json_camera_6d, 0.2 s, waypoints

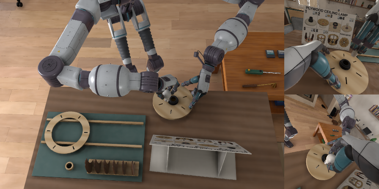R 124 -6 1425, 8 56 83, 78 -55 30, 35, tips 21 30 153, 34 85 154, 9 86 155. L 243 4 1509, -60 52 61, -20 -83 51, 85, tips 21 13 152, 22 -129 152, 8 -54 93. Base. Camera 1394, -4 -51 -86
{"right": {"position": [0.124, -0.006, 1.425], "rotation": [-0.621, -0.619, 0.482, 0.780, -0.552, 0.296], "gripper": 0.035, "thumb": [0.021, 0.030, 0.153], "index": [0.034, 0.085, 0.154], "middle": [0.009, 0.086, 0.155]}, "left": {"position": [0.243, 0.004, 1.509], "rotation": [-0.778, -0.186, -0.601, -0.198, -0.834, 0.514], "gripper": 0.085, "thumb": [0.021, 0.013, 0.152], "index": [0.022, -0.129, 0.152], "middle": [0.008, -0.054, 0.093]}, "base": [0.000, 0.000, 0.000]}

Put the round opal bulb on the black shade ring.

{"right": {"position": [0.152, -0.016, 1.438], "rotation": [-0.690, -0.605, 0.398, 0.723, -0.608, 0.329], "gripper": 0.020, "thumb": [0.023, 0.052, 0.147], "index": [0.032, 0.074, 0.152], "middle": [0.008, 0.074, 0.151]}, "left": {"position": [0.242, 0.002, 1.507], "rotation": [-0.776, -0.184, -0.604, -0.199, -0.837, 0.510], "gripper": 0.085, "thumb": [0.021, 0.013, 0.152], "index": [0.022, -0.129, 0.152], "middle": [0.008, -0.054, 0.093]}, "base": [0.000, 0.000, 0.000]}
